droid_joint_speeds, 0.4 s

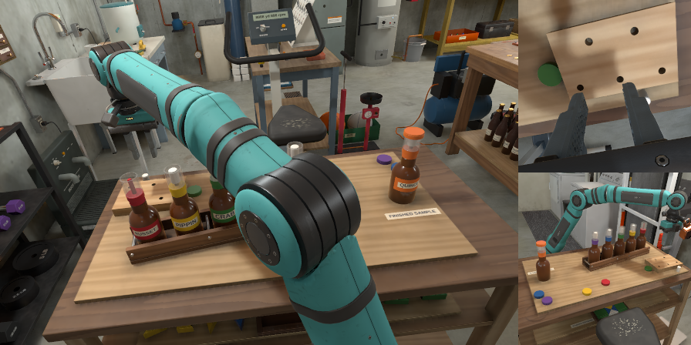R joints -49 25 60 0 94 35, 614 632 159, 0 0 -100, -24 97 0, 35. Camera -32 201 553, 81 18 -56, 15 -98 -8

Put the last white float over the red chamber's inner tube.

[0.01, 0.31, -0.28, -0.01, -0.04, -0.06, 0.68]
